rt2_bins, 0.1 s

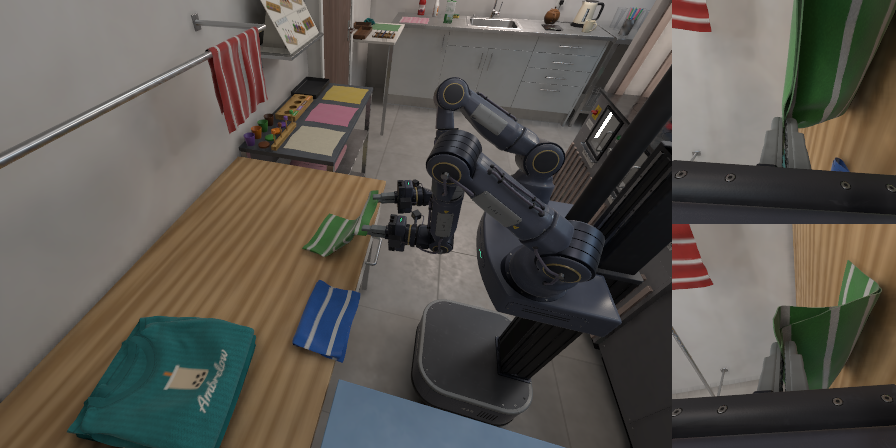R 533 -52 972, 96 24 -11, -12 0 -99, 3. L 533 108 973, 99 0 -12, -12 0 -99, 3. Base. Camera 427 784 1650, 21 -69 -69, -96 -29 0

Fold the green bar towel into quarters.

0 128 132 137 127 126 128 255 128 132 137 128 127 128 255 128 128 128
